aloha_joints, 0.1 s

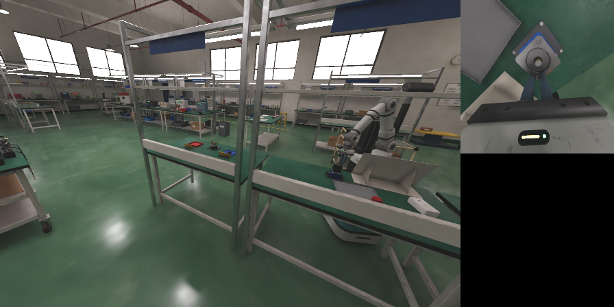R joints 71 22 120 0 37 -10, 204 -417 949, 0 0 -100, -87 -49 0, 13. Torso joints 517. Base. Camera 1557 -1317 1492, -93 -8 -37, -10 99 3
[1.241, 0.388, 2.101, 0.005, 0.653, -0.182, 0.11, 0.517, 0.000, 0.000, 0.000]

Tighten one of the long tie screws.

[1.247, 0.391, 2.096, 0.004, 0.656, -0.676, 0.11, 0.517, 0.000, 0.000, 0.000]
